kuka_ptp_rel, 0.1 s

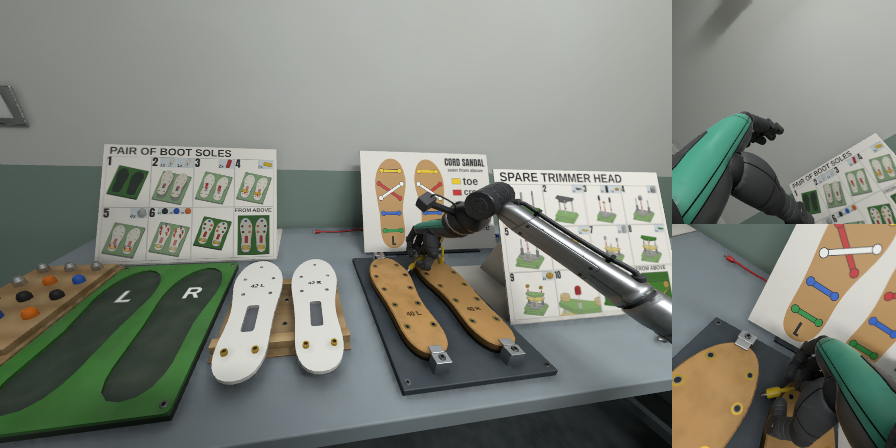R joints 86 55 -50 91 67 -75 32, 664 -274 37, 0 17 -98, 100 0 0, 15, tips 18 26 107, 17 68 108, 7 44 74, -10 40 66, -21 39 60. L joints 149 65 -64 117 67 -85 49, 474 236 453, 76 1 -66, -66 0 -76, 96, tips 15 12 123, 21 -106 124, 4 -106 125, -13 -107 122, -28 -104 102. Torso joints 116. Base. Head -8 6. Camera 235 -13 329, 91 -14 -40, -13 -99 4

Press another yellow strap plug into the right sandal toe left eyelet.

R: PTP_REL {A1 2.09, A2 -0.10, A3 -0.72, A4 -0.59, A5 0.92, A6 -1.04, A7 -0.11}
L: PTP_REL {A1 -0.06, A2 0.04, A3 -0.03, A4 0.10, A5 -0.02, A6 0.03, A7 0.07}
